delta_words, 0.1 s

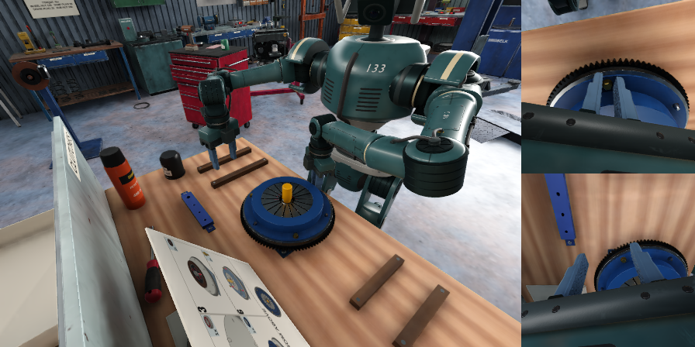R -131 403 607, 1 100 1, 66 -1 75, 60. L 155 508 594, -1 100 -1, 24 -1 -97, 17. Base. Camera 593, -3 60 80, 100 5 0

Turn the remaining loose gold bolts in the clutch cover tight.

R right 0 L left 1 away 2 ccw 23 open 8 B500500500
